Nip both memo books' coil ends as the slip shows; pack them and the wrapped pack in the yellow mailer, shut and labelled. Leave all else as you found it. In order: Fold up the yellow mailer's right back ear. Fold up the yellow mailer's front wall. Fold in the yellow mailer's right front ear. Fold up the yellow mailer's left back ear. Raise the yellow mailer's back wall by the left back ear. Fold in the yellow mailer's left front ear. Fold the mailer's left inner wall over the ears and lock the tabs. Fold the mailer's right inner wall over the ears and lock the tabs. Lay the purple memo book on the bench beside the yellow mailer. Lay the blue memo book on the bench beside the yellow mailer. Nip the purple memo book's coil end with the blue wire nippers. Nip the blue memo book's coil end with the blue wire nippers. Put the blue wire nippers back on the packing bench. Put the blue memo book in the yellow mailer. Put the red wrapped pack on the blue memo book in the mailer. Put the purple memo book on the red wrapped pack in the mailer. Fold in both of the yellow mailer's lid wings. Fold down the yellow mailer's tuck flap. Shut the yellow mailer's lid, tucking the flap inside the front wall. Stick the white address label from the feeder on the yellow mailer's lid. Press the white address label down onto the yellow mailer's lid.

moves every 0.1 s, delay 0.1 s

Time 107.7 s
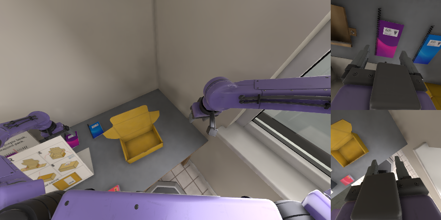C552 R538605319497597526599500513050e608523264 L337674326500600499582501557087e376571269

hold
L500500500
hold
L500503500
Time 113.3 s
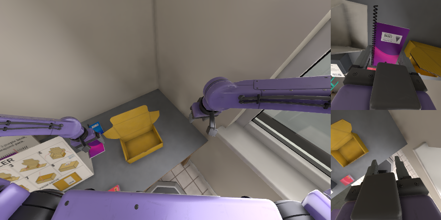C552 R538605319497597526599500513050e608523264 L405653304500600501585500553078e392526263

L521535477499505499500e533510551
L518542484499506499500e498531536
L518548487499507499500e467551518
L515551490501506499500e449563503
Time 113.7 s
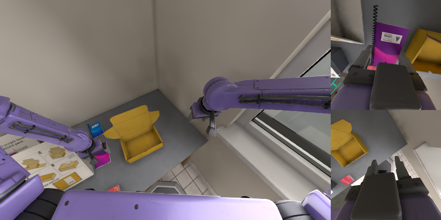C552 R538605319497597526599500513050e608523264 L413664294500600499588501548078e403527279

L508551494
L503545497502501500500
L500531500
L500518501
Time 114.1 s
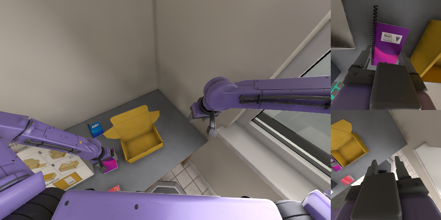C552 R539605319497597526599500513050e608523264 L417681292500600500590500544078e389548281

L500510501
L501507500
hold
L500501500500500500510
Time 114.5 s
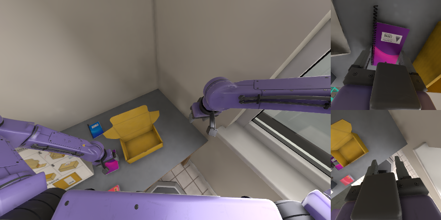C552 R538605319497597526599500513050e608523264 L417687292500600500590500544078e385555280

L500500500500500500509
hold
hold
hold
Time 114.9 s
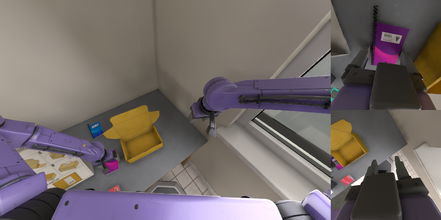C552 R538605319497597526599500513050e608523264 L417687292500600500590500544087e385555280

hold
L499482500
L499463501
L495446503500499500500e530435496
L490442505499497500500e548427500
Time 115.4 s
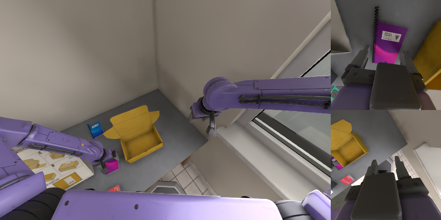C552 R538605319497597526599500513050e608523264 L417682292500600500590500544087e387550279

L484445509499494501500e552432497
L481450513500493501500e528448477
L478457518501493501500e496470457
L474464524500495500500e473489449
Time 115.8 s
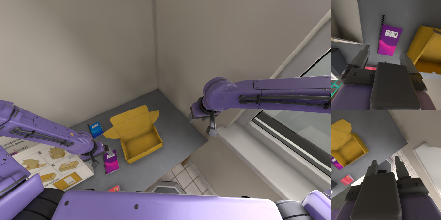C552 R538605319497597526599500513050e607523264 L412663294499600500588500548087e400527277

L469474533500496499500e468505460
L466485544499498499500e471518479
L464494552e474527496
L463499556e478532506
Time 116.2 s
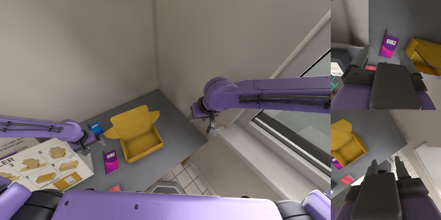C552 R538605319497597526599500513050e608523265 L403653305500600501585499553087e392526263

L461501556e482533512
L460502555e486533517
L461503554e490534521
L463507552
